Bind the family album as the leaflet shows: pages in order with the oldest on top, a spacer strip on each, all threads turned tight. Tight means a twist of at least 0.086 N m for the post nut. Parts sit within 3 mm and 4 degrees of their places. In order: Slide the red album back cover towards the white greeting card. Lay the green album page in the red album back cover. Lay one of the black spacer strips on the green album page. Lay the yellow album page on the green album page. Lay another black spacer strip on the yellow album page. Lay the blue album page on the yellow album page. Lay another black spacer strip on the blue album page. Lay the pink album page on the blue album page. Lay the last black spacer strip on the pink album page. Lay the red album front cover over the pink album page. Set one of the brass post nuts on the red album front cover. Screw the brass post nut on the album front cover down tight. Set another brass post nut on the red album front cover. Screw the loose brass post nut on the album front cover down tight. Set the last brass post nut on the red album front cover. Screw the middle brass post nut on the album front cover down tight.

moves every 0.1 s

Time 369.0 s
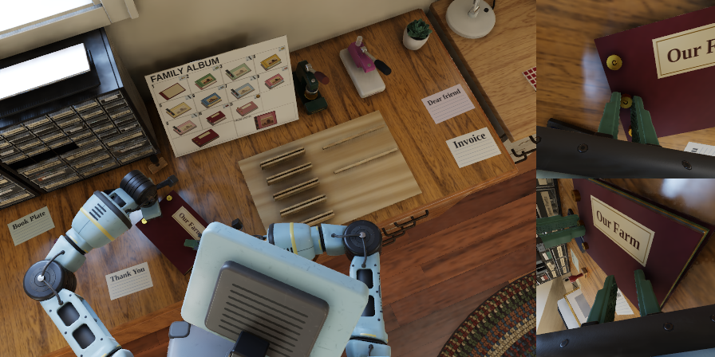C571 R442846315424561523558580483024e560799306 L416849343500600500522500402015e369790281

L501500500500552500500e500497500
L501500500501552500500
L501500500500553499500
L500500500500553499500
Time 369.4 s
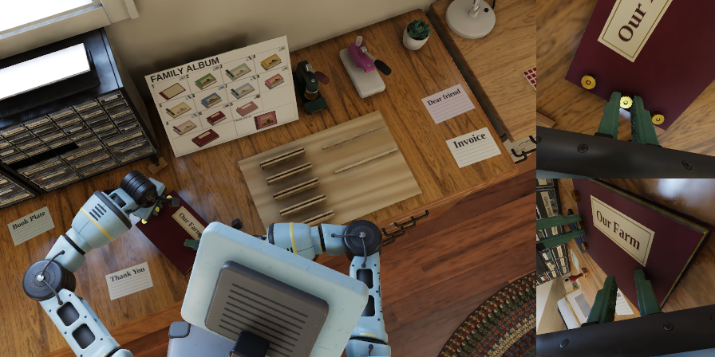C571 R442846315424561523558579483024e560799306 L416849343500600500447500415015e369789281

L500500500500553500500
L500500500500553500500e500498500
L500500500500553500500
L500500500500552500500
